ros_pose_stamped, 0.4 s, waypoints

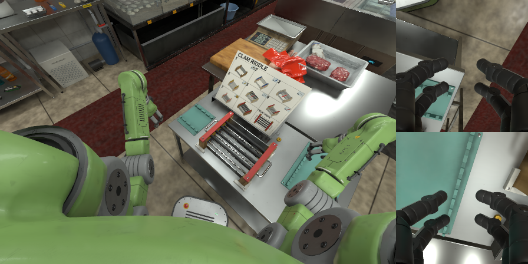R 439 -448 169, 0 -1 -100, 24 97 -1, 36, tips 19 -26 146, 18 26 147, -18 25 146, -18 -25 147. L 455 341 172, 3 -1 -100, 24 97 -1, 35, tips 18 26 147, 18 -25 146, -18 -26 147, -18 26 147. Base. Head 13 60. Camera 98 25 787, 49 11 -87, 23 -97 1
right_pose: {position: {x: 0.4389, y: -0.4481, z: 0.1692}, orientation: {x: -0.123, y: -0.992, z: 0.004, w: 0.000}}
right_gripper: {position: 0.0357}
right_thumb: {thumb_x: 0.0186, thumb_y: -0.0260, thumb_z: 0.1465}
right_index: {index_x: 0.0184, index_y: 0.0257, index_z: 0.1466}
right_middle: {middle_x: -0.0184, middle_y: 0.0255, middle_z: 0.1463}
right_ring: {ring_x: -0.0184, ring_y: -0.0255, ring_z: 0.1466}
left_pose: {position: {x: 0.4545, y: 0.3415, z: 0.1721}, orientation: {x: 0.121, y: 0.993, z: -0.005, w: 0.014}}
left_gripper: {position: 0.0354}
left_thumb: {thumb_x: 0.0185, thumb_y: 0.0260, thumb_z: 0.1466}
left_index: {index_x: 0.0184, index_y: -0.0254, index_z: 0.1464}
left_middle: {middle_x: -0.0184, middle_y: -0.0259, middle_z: 0.1466}
left_ring: {ring_x: -0.0184, ring_y: 0.0259, ring_z: 0.1466}
base: {forward: 0.0000, left: 0.0000, turn_left: 0.000}
head: {pan: 0.229, tilt: 1.045}

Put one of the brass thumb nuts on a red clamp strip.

right_pose: {position: {x: 0.4400, y: -0.4543, z: 0.1657}, orientation: {x: -0.123, y: -0.992, z: 0.000, w: 0.000}}
right_gripper: {position: 0.0359}
right_thumb: {thumb_x: 0.0186, thumb_y: -0.0255, thumb_z: 0.1467}
right_index: {index_x: 0.0184, index_y: 0.0260, index_z: 0.1466}
right_middle: {middle_x: -0.0184, middle_y: 0.0250, middle_z: 0.1462}
right_ring: {ring_x: -0.0184, ring_y: -0.0258, ring_z: 0.1467}
left_pose: {position: {x: 0.4554, y: 0.3355, z: 0.1738}, orientation: {x: 0.121, y: 0.993, z: -0.001, w: 0.013}}
left_gripper: {position: 0.0351}
left_thumb: {thumb_x: 0.0185, thumb_y: 0.0252, thumb_z: 0.1466}
left_index: {index_x: 0.0184, index_y: -0.0256, index_z: 0.1463}
left_middle: {middle_x: -0.0184, middle_y: -0.0260, middle_z: 0.1465}
left_ring: {ring_x: -0.0184, ring_y: 0.0255, ring_z: 0.1465}
base: {forward: -0.0004, left: -0.0016, turn_left: -0.002}
head: {pan: 0.226, tilt: 1.042}
